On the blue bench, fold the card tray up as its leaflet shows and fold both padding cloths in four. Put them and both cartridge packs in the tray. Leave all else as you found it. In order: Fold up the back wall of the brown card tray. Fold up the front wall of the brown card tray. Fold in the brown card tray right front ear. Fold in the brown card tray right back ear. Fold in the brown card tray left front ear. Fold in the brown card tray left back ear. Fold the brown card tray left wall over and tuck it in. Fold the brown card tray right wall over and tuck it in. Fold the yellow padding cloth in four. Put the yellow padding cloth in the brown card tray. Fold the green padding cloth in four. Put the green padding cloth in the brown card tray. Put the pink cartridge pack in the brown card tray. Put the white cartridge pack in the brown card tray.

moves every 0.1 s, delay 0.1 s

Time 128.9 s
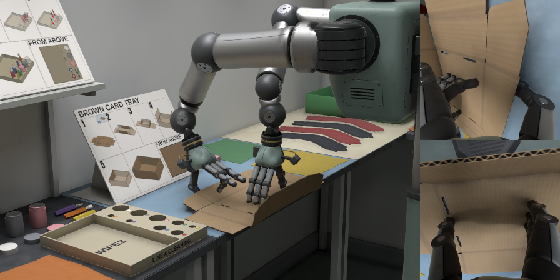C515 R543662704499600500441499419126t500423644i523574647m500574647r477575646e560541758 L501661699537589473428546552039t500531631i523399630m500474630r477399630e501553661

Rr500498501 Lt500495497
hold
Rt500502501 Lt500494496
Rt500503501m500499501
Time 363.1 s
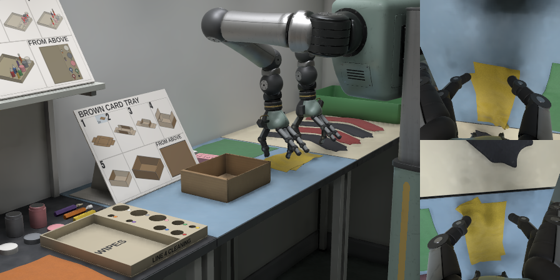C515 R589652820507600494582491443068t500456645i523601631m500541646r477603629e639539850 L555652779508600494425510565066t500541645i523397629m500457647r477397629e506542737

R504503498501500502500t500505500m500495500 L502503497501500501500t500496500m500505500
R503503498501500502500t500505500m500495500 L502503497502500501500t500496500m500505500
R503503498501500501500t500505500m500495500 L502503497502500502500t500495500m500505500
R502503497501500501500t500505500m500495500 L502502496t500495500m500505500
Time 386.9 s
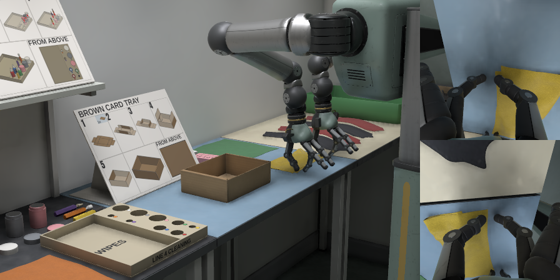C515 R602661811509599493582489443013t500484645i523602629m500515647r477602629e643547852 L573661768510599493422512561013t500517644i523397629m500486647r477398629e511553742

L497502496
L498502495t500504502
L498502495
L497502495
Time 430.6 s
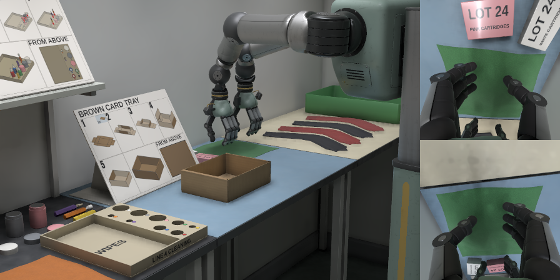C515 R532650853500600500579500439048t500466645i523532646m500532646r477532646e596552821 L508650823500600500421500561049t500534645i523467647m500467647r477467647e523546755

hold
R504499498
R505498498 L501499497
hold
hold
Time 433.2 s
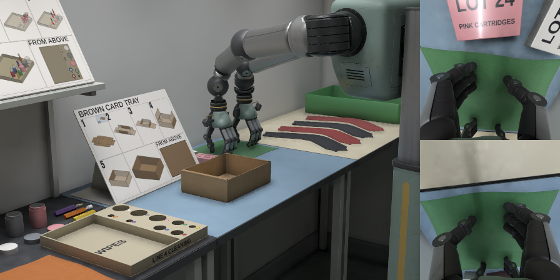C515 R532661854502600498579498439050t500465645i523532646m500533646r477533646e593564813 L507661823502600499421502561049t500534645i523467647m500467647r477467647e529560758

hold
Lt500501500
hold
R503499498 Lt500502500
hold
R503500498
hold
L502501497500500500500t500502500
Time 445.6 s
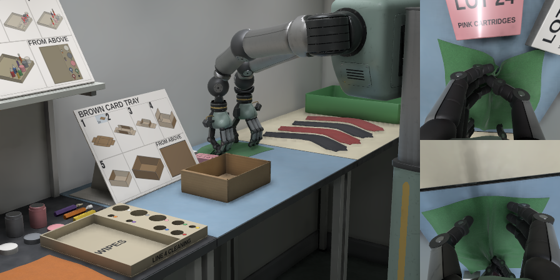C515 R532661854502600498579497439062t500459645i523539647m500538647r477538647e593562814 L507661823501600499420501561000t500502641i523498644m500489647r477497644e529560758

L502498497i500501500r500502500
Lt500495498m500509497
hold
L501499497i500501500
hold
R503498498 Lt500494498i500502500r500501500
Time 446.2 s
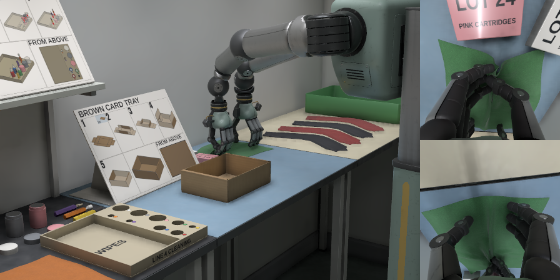C515 R532661854502600498579497439062t500459645i523539647m500538647r477538647e593562814 L507661823501600499420501560000t500501641i523499644m500490647r477499644e528560758

Re501501501 L502498498m500509497e503505502
Re501501503 Le501506501
R504498498e501503503 Lt500494497i500501499m500511496r500501499e499506500
Re501504504 L501498498i500501499r500502499e498507500
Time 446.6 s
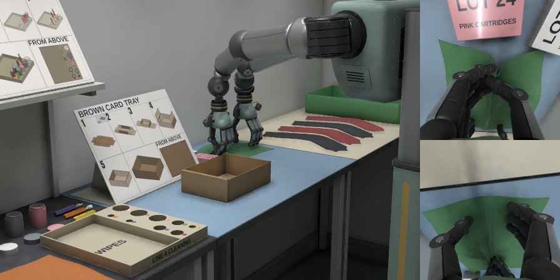C515 R532661854502600498579497439062t500459645i523539647m500538647r477538647e593561815 L507661823501600499420501561000t500501642i523500644m500489648r477499644e527560757

Re501505504 Le498508499
R503498498e501506504 Lr500501500e498508499
Re501506504 Le498509500
Re501507503 Le499510500
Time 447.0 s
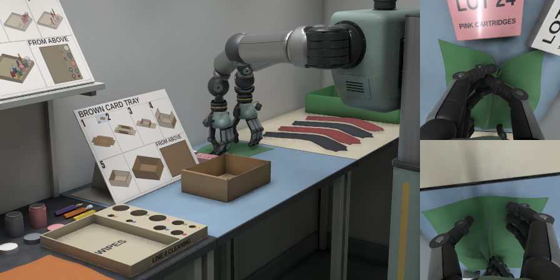C515 R532661853501600498579497439062t500459645i523539647m500538647r477538647e595562818 L507661823501600500420501561000t500500642i523501644m500489648r477501644e524562756

Re501508501 Le500509500
Re500508500 Le501509501
Re500508499 Le502508502
R503500499 L501500498
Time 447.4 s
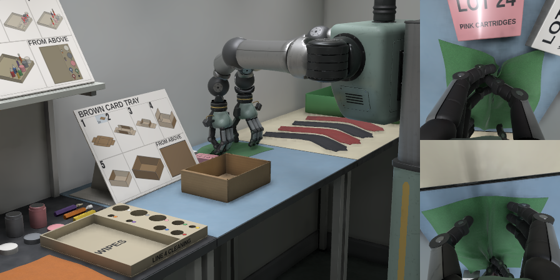C515 R532660853501600498579498439062t500459645i523539647m500538647r477538647e596563821 L507661823501600499420501561000t500500642i523501644m500489648r477501644e522566754

Re498507498 Le503506502
hold
hold
hold
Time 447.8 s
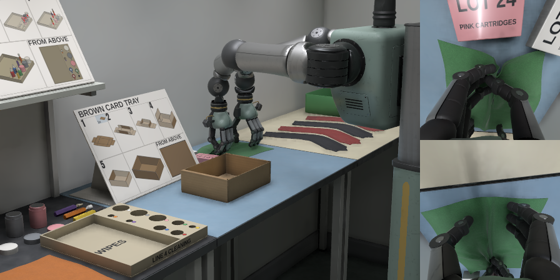C515 R532661854502600498579497439062t500459645i523539647m500538647r477538647e597564822 L507661823501600499420501560000t500500642i523501644m500489648r477501644e522567754

hold
hold
R501500499
R500500499
R500500500501500500500
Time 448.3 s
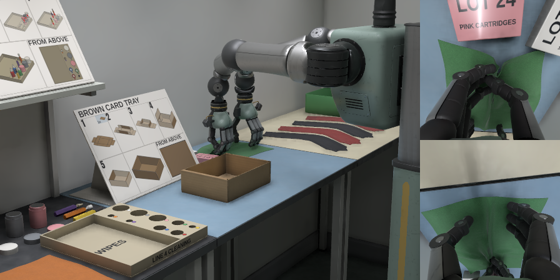C515 R532661854502600498579497439062t500459645i523539647m500538647r477538647e596564821 L507661823501600499420501561000t500500642i523501644m500489648r477501644e522567754

R500500500
R501501499
R502501499
R503501499
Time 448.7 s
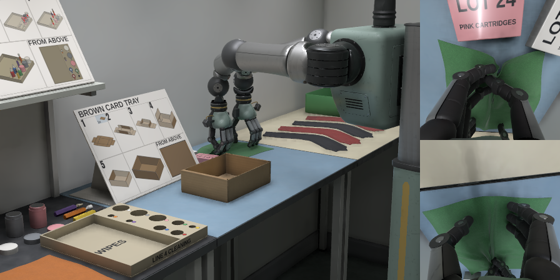C515 R531661854502600498579498439062t500459645i523539647m500538647r477538647e595565820 L507661823501600499420501561000t500500642i523501644m500489648r477501644e522567754

R502501499
R502502498
hold
R503501498
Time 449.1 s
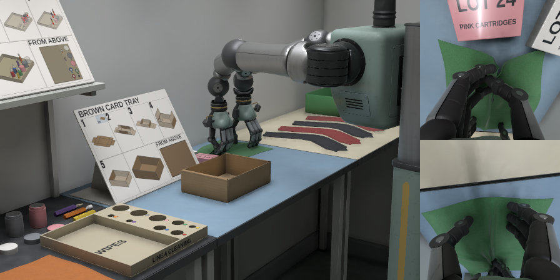C515 R531662854502600499579498439062t500459645i523539647m500538647r477538647e595566819 L507661823501600499420501561000t500500642i523501644m500489648r477501644e522567754

hold
hold
hold
R503501498500500500500
R503502498501500501500
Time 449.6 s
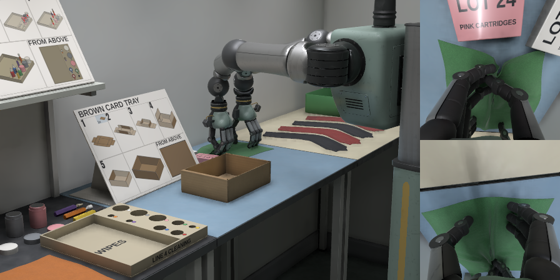C515 R531662854501600499579498439062t500459645i523539647m500538647r477538647e595566820 L507661823501600499420501561000t500500642i523501644m500489648r477501644e522567754

hold
hold
Rm500501500
Rr500501500
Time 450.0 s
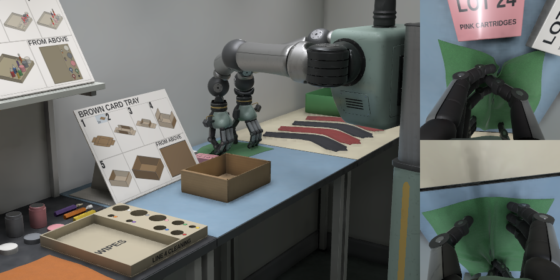C515 R531662854501600500579499439062t500459645i523539646m500538646r477538646e596565821 L507661823501600499420501561000t500500642i523501644m500489648r477501644e522567754

hold
Rt500502500i500499500m500499500r500499500
Rt500504500i500498500m500498500r500498500
Rt500509499i500496500m500496500r500496500
Rt500512499i500494500m500494500r500494500
Rt500509499i500494500r500494500
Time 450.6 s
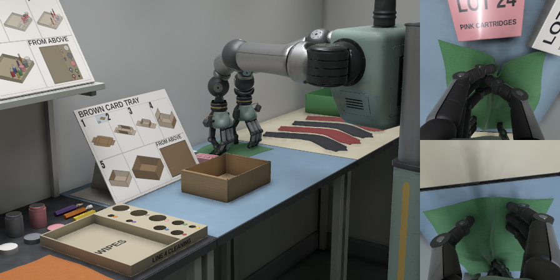C515 R531662854501600500579499439055t500464644i523537646m500536646r477536646e596565821 L507661823501600499420501561000t500500642i523501644m500489648r477501644e522567754

Rt500506499i500494500m500495500r500494500
Rt500503500i500495500m500495500r500495500
Rt500501500i500497500m500497500r500497500
Rt500498501i500500501m500499500r500500501
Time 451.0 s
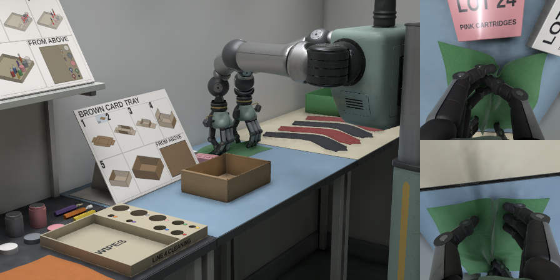C515 R531662854501600499579499439043t500471644i523531646m500531646r477531646e596565821 L507661823501600499420501561000t500500642i523501644m500489648r477501644e522567754

Rt500495501i500503500m500503500r500503500
Rt500494501
Rt500494500i500503500r500504500
Rt500494501i500503501m500502501
Ri500503501m500502501r500503501
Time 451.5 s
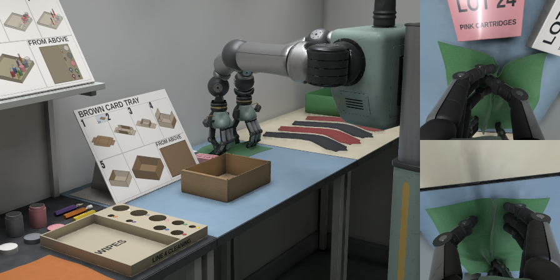C515 R531662854501600500579499439048t500467644i523532646m500533646r477533646e596565821 L507661823501600499420501561000t500500642i523501644m500489648r477501644e522567754

Rt500499501i500500501m500500501r500500501
Rt500504499i500499500m500499500r500498500
Rt500510498i500496499m500496499r500495499
Rt500514497i500493499m500494499r500493499
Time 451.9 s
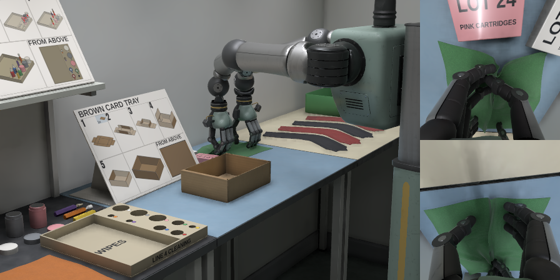C515 R531662854501600500579499439049t500465645i523533646m500532647r477533646e596565821 L507661823501600499420501561000t500500642i523501644m500489648r477501644e522567754

Rt500514497i500492499m500492499r500492499
Rt500511498i500493500r500493500
Rt500506499m500495500
Rt500500501i500499500m500499500r500499500
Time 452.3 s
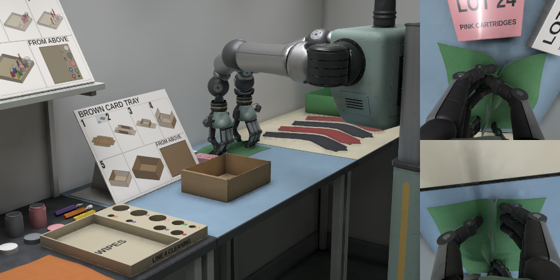C515 R531663854501600499579499439028t500479642i523525645m500525645r477525645e596565821 L507661823501600499420501561000t500500642i523501644m500489648r477501644e522567754

Rt500493502i500503501m500502501r500502501
Rt500490503i500505501m500505501r500504501
Rt500491502r500504501
Ri500505501m500505501r500505501
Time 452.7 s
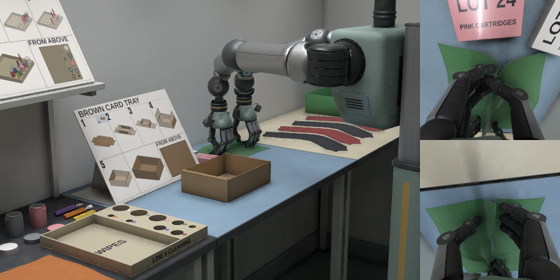C515 R531662854501600500579499439034t500474644i523526646m500526646r477526646e596565821 L507661823501600499420501561000t500500642i523501644m500489648r477501644e522567754

Rt500495501i500504501m500504501r500504501
Rt500495501r500504501
Rt500500501i500501500m500501500r500501500
Rt500506499i500498500m500497500r500498500
Rt500511497i500495499m500494499r500495499
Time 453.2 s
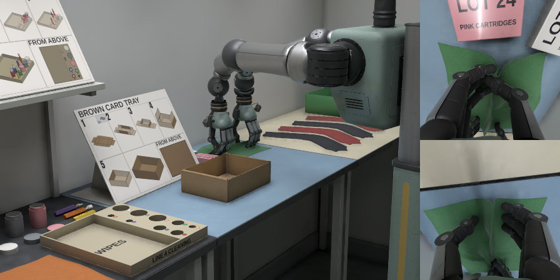C515 R531662854500600500579499439041t500470645i523529646m500529646r477529646e596565821 L507661823501600499420501561000t500500642i523501644m500489648r477501644e522567754

Rt500514496i500493499m500493499r500493499
Rt500513497i500493499m500493499r500492499
Rt500495502i500501501m500501501r500500501
Rt500493503i500502501m500502501r500502501
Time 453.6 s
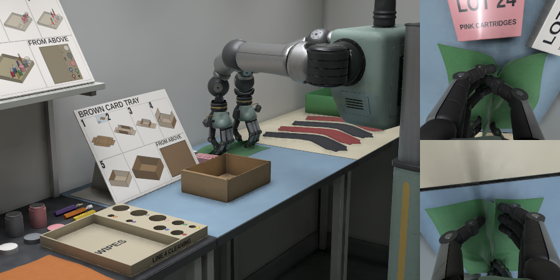C515 R531663854501600499579499439021t500483642i523522645m500522645r477522645e596565821 L507661823501600499420501561000t500500642i523501644m500489648r477501644e522567754

Rt500492503i500502502r500502502
Rt500498501m500500501r500500501
Rt500500501i500501501m500500501r500501501
Rt500506499i500498500m500497500r500498500
Rt500511497i500496499m500495499r500495499
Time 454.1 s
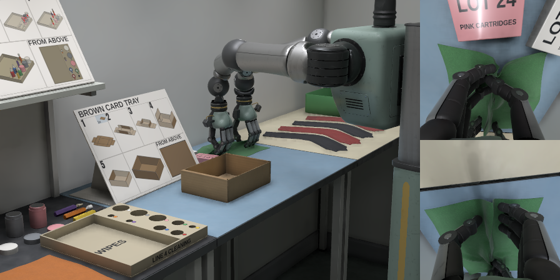C515 R531662854501600500579499439028t500477645i523523646m500523646r477523646e596565821 L507661823501600499420501561000t500500642i523501644m500489648r477501644e522567754

Rm500495499
Rt500505499
Rt500500501r500499500
Ri500499501
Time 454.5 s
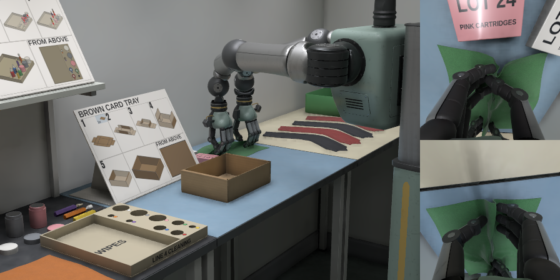C515 R531663854501600499579499439015t500486642i523519645m500518645r477518645e596565821 L507661823501600499420501561000t500500642i523501644m500489648r477501644e522567754

Rt500497501i500500501m500500501r500500501
hold
Rt500498501
Rt500497501m500501501r500501501
hold
Rt500497501i500500501
Rt500499501m500499501r500499501
Rm500499500r500500501
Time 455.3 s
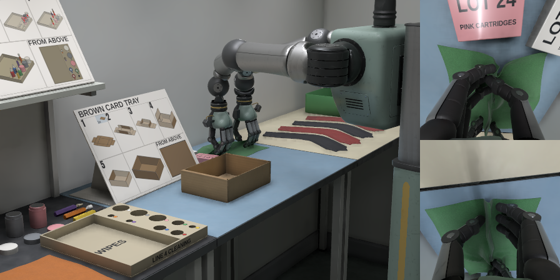C515 R531662854501600500579499439019t500482644i523519646m500518647r477518647e596565821 L507661823501600499420501561000t500500642i523501644m500489648r477501644e522567754

Rt500506498i500498499m500497499r500497499
Rt500510496i500495498m500495498r500495498
Rt500511496m500494498r500494498
Ri500496499
Rt500506499i500497500m500497500r500497500
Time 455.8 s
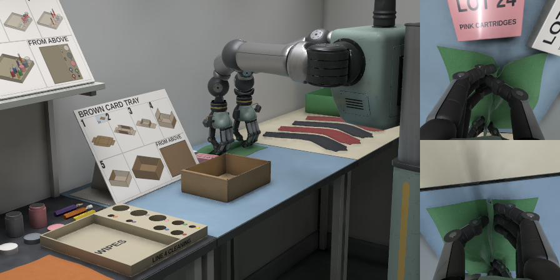C515 R531663854501600499579499439005t500490641i523515645m500513645r477514645e596565821 L507661823501600499420501561000t500500642i523501644m500489648r477501644e522567754

Rt500504499i500497500m500497500r500497500
Rt500504499i500497500m500497500r500497500
Ri500497500m500496500r500497500
Rt500504499m500496499
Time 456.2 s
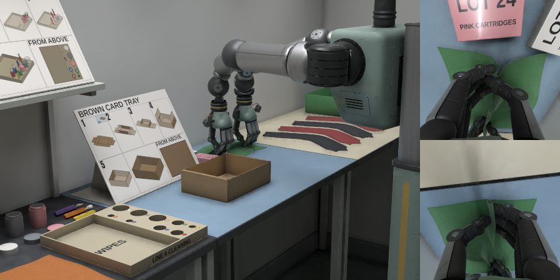C515 R531663854501600500579499439001t500493641i523511644m500512645r477510645e596565821 L507661823501600499420501561000t500500642i523501644m500489648r477501644e522567754

Ri500498500r500498500
Rt500505499i500498500m500495499r500498500
hold
Rt500505498m500494499r500498500
Rt500506498i500498500
hold
Rm500493499r500499500
hold
